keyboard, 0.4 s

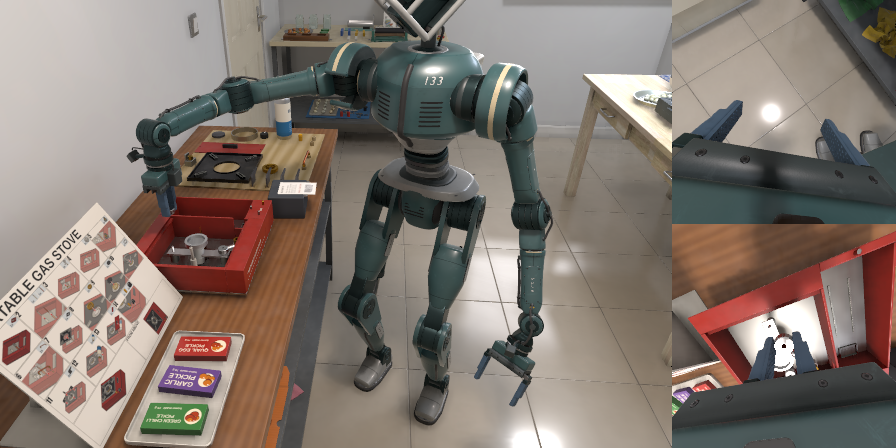R -437 665 1139, -1 100 0, 22 0 98, 24. L 436 1149 964, -41 84 -34, -60 2 80, 110. Base. Camera 1618, 0 53 85, 100 1 0

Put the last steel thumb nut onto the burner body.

R> d6 f40 s23 q16 x24
